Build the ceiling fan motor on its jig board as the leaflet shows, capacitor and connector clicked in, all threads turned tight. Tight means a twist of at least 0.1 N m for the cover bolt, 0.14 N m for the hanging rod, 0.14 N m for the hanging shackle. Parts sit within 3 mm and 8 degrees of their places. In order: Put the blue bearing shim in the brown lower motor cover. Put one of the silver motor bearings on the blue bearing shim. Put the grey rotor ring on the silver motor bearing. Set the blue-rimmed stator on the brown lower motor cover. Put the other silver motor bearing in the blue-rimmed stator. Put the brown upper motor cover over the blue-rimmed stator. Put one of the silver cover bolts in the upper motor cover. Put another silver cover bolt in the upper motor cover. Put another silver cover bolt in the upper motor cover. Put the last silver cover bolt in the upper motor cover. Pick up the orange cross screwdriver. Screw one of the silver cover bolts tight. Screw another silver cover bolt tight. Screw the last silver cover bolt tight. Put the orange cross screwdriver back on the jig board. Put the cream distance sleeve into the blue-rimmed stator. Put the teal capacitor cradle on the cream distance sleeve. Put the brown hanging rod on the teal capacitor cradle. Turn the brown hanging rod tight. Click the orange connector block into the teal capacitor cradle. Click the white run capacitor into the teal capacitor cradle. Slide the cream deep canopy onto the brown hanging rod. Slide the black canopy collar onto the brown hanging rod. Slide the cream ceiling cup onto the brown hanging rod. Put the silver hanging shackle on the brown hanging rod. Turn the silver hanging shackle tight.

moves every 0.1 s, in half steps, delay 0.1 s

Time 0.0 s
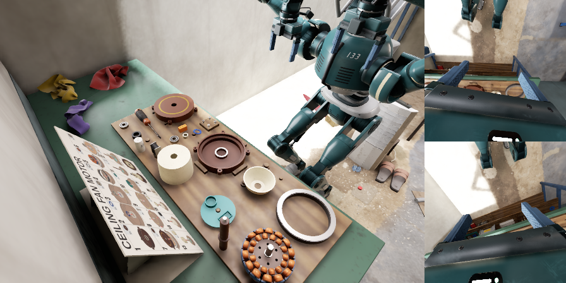C545 R568607480500600500549500413110e557565553 L606585425500600499549499413110e670554394

hold
R500496500 L500496500
R500484500e500484500 L500484500e500484500
R500468500e500468500 L500468500e500468500
R500454500e500456500 L500456500e500456500
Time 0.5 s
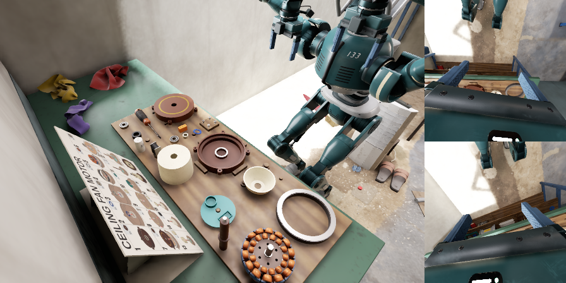C545 R568604480500600500549500413110e557564553 L606583425501600499549499413110e670553394

R500448500e502454498 L500448500e498454502
R500448500e502454498 L500446500e498454502
R500454500e500456500 L500452500e500456502
R500460500e500458500 L500460500e500458500
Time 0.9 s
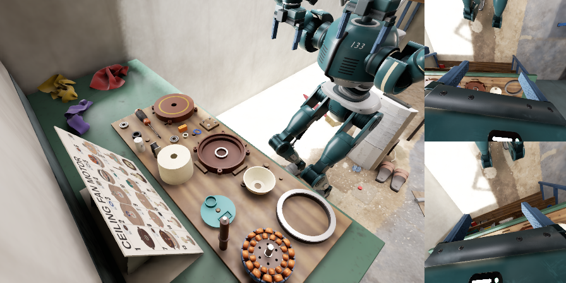C545 R568594480500600500549500413110e558554553 L606572425500600499549499413110e670543394

R500460500e500458500 L500462500e500458500
R500458500e500458500 L500460500e500458500
R500458500e500458500 L500458500e500458500
R500458500e500458500 L500458500e500458500
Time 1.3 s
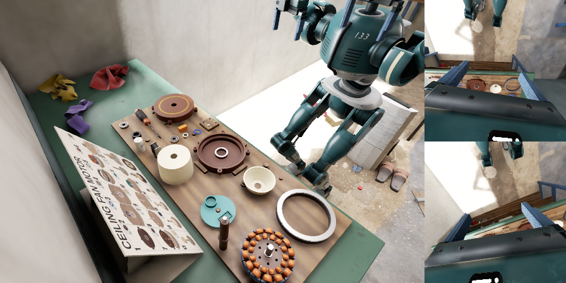C545 R568585480500600500549500413110e558546553 L606563425501600499549499413110e670534394

R500462500e500458500 L500460500e500458498
R500470500e498460502 L500470500e502460496
R500486500e498476502 L500486500e502476496
hold
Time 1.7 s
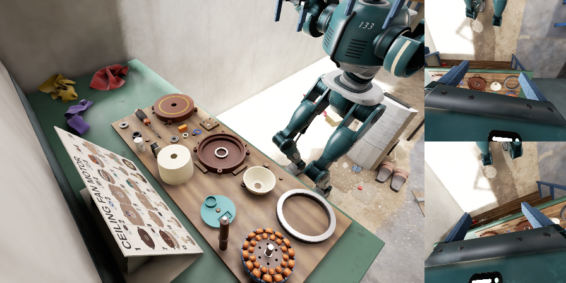C545 R568578480499600500549501413110e558537553 L606556425500600499549499413110e670526394

hold
L500498500
hold
hold
B504501501
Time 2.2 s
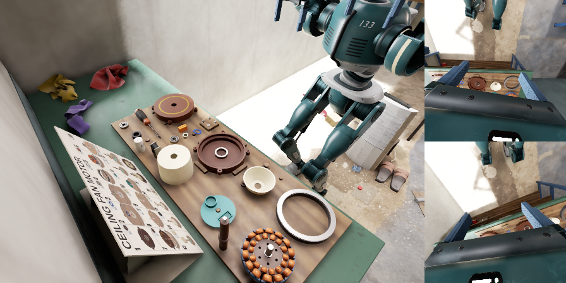C545 R568578480500600500549500413110e557536553 L606556425501600499549499413110e670525394

B512504504
B524508508
B535512512
B544515515
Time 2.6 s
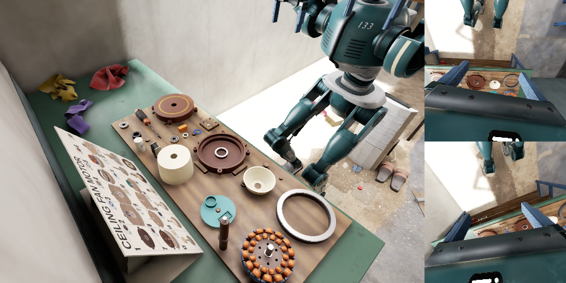C545 R564578474499600500550500414110e554536549 L603556420500600499550499413110e668525390

B551517518
B557520520
R498500498 B561521521
B565523523
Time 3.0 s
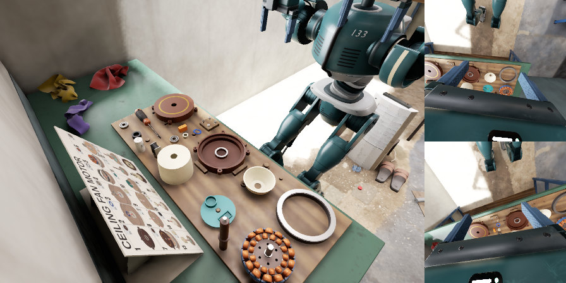C545 R550578452500600500555500416110e537536527 L592556400501600499554499416110e659525375

B566523523
B564522522
B562521522
B556519520
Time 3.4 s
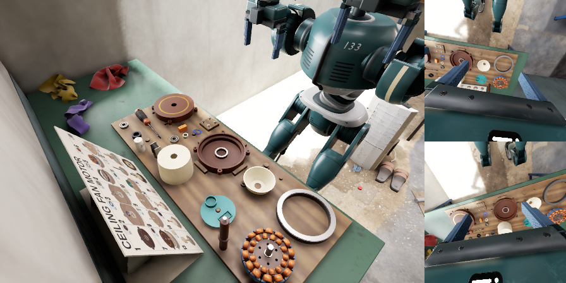C545 R534578423500600500560500420110e516536497 L579556374501600499560499420110e648525353

B550517518
B542514514
B534511511
B524508508
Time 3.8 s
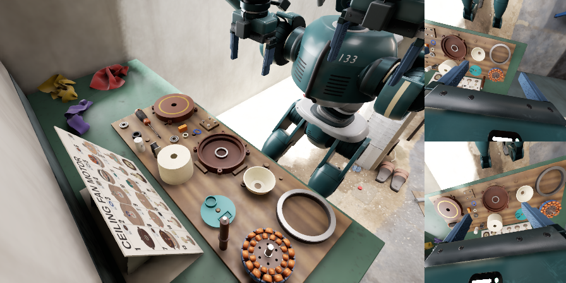C545 R524578401500600500564501423110e501536473 L571556354501600500564499423110e641525336

B513505505
hold
hold
hold
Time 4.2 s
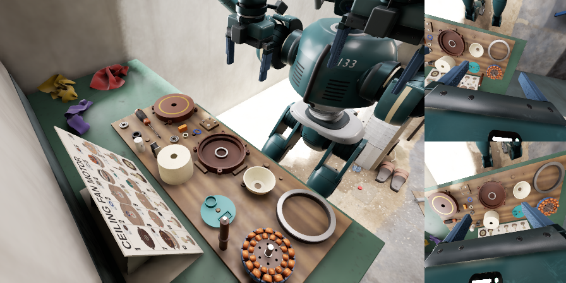C545 R522578395500600500565501424110e497536465 L570556349501600500565499424110e639525330

hold
hold
hold
hold
hold
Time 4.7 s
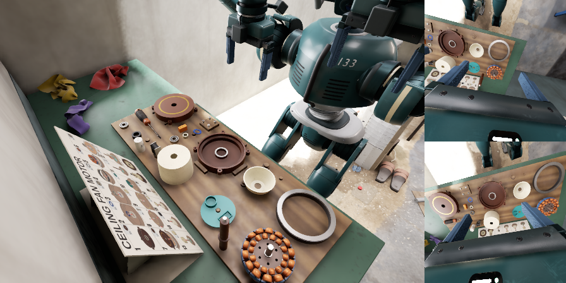C545 R522578396500600500565500424110e497536465 L570556350501600499565499424110e639525331

L496502498500502502500
L490504494498504506500
L482506488496508508500
L474508484494512512500e502502496
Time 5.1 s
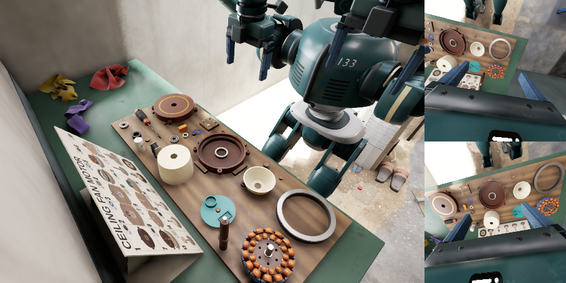C545 R522578396500600500565500424110e497536465 L568557349498600498563500423110e639525330

L468508478492514516500e504504496
L462508474488518520500e504506494
L454510468486522522500e504508492
L446508464482528526500e504510490
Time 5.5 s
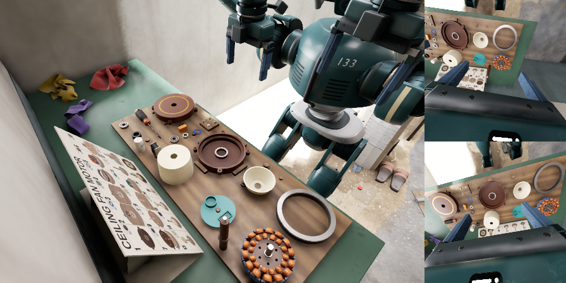C545 R522578396500600500565500424110e497536465 L561558344486599493553502415110e639526329

L442504460478532528500e506512488
L438500458472536530500e506512486
L432496455466540532500e506514486
L430490455460544534500e506516484
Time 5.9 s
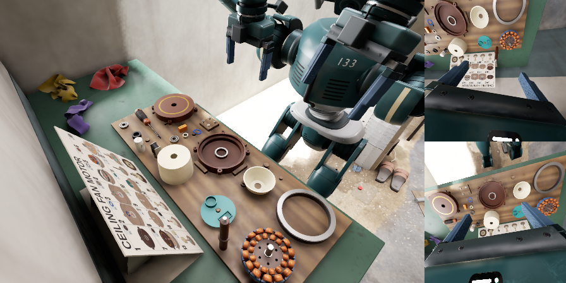C545 R522578396499600500565500424110e497536465 L548559336463591483531495405110e639528327

L430482457454548534500e508516484
L428474461448552534500e508516484
L430468467440556532500e508520484
L432462475432558533500e508522482
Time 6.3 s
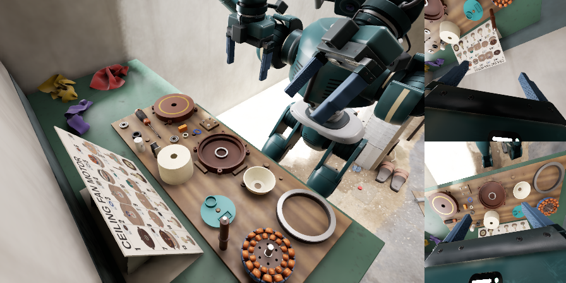C545 R522578396499600500565500424110e497536465 L533555327435572474500467406110e641531324

L438456486424560533500e508522482
L444450502416562533500e510522482
L454450518410562533500e510524482
L462452534404562533500e510526480
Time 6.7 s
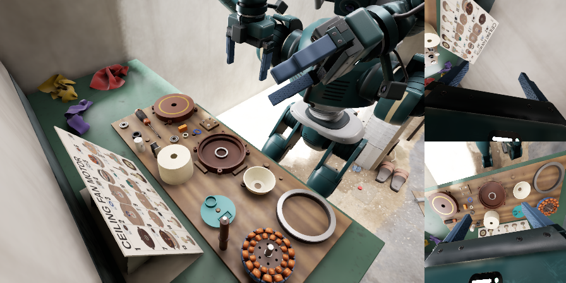C545 R522578396500600500565500424110e497536465 L521546326411540478478420444110e642536320

L474458550398562533500e510526480
L488466566392562537500e510528482
L503478580388560539500e512530482
L517496586390556539500e508532480
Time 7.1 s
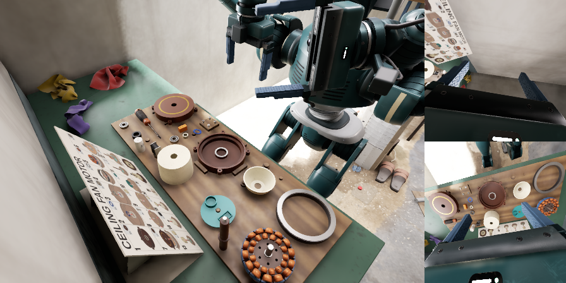C545 R522578396500600500565500424110e497536465 L516538338400507505494403522110e644541316

L529510586392554541500
L539528582396552541500
L543546574400550541500
L546562560404546539500
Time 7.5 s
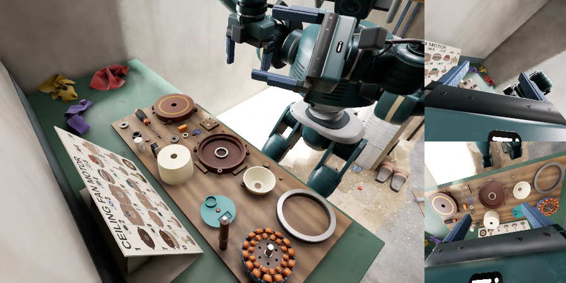C545 R522578396500600500565500424110e497536465 L523542355410497543538449577110e646547312

L548578548406546537500
L550590536410544533500e504532486
L548598524416542531500
L548606510418542527500
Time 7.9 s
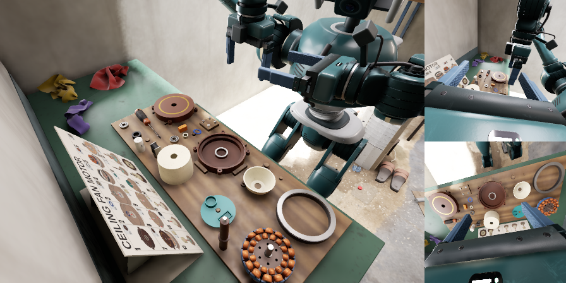C545 R522578396500600500565500424110e497536465 L534558365428513568569516570110e647553309

L548612498420542523500e504526490
L550616486424542521500e506530490
L552620472426544517500e504528492
L550616462428544513500e504522494
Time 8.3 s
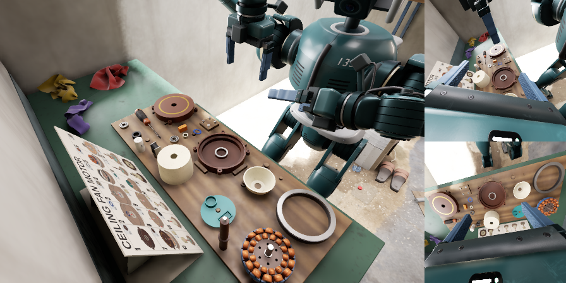C545 R522578396500600500565500424110e497536465 L544582363446541573578557526110e648560307

L550612452430542509500e504522494
L552606444434540504500e506520496
L552596438440540500500e506520496
L550588434444538496500e506520496
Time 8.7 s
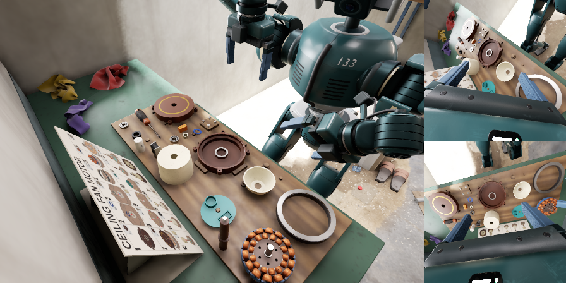C545 R522578396499600500565500424110e497536465 L555605352463571560573562472110e650565306

L545578430448534494500e504516498
L545570430450532492500e506516498
L545562430454530490500e504512500
L541550432460528488500e504512498
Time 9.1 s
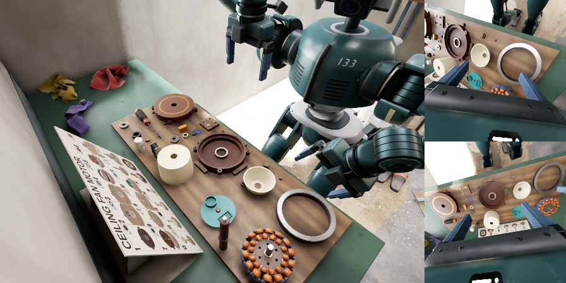C545 R522578396500600500565500424110e497536465 L565620338478590537563542434110e651569305

L538540438464524488500e504514498
L536534442468522488500
L534530448472520488500
L530522454476516488500
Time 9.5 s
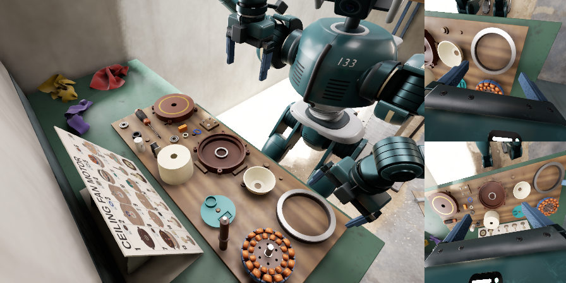C545 R522578396499600500565500424110e497536465 L572629324491598517552519416110e652572305

L524516462480512490500
L520512468484510492500
L516508474486508492500e502512498
L512506482490506494500e500512498
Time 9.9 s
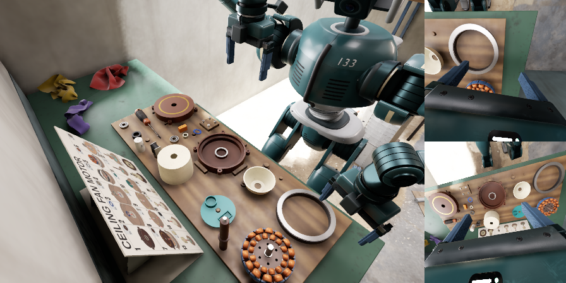C545 R522578396500600500565500424110e497536465 L577632317498600504545504411110e653573305

L506504490e500502500
hold
hold
hold
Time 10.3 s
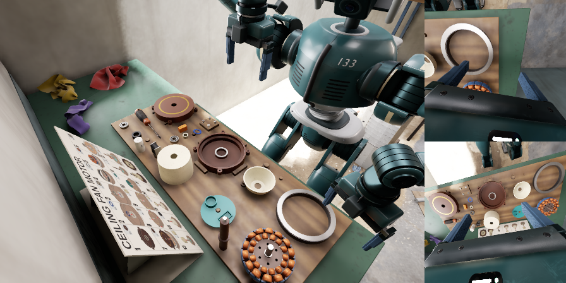C545 R522578396500600500565500424110e497536465 L578633315500600500543500410110e654574305

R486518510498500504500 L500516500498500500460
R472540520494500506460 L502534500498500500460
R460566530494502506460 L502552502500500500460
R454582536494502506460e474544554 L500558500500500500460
